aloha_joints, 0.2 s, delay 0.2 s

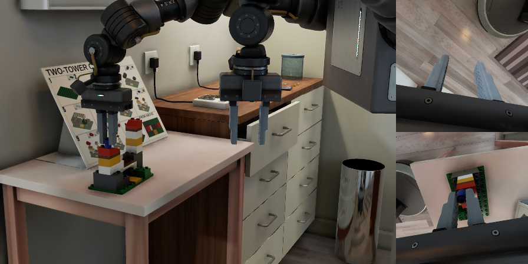R joints 99 -14 -138 39 -61 44 -95, 664 -50 131, 0 0 -100, 91 -42 0, 14. L joints 117 28 -113 140 -66 8 108, 369 191 197, 0 0 -100, -100 2 0, 41. Torso joints 718. Base. Camera 500 1151 441, -4 -97 -24, -100 4 1
[2.046, 0.481, -1.970, 2.441, -1.146, 0.147, 1.888, 0.38, 1.728, -0.242, -2.412, 0.675, -1.060, 0.763, -1.656, 0.13, 0.718, 0.000, 0.000, 0.000]

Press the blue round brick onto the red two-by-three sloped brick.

[2.044, 0.481, -1.971, 2.433, -1.147, 0.149, 1.880, 0.38, 1.706, -0.250, -2.428, 0.653, -1.044, 0.765, -1.654, 0.00, 0.717, 0.000, 0.000, 0.000]
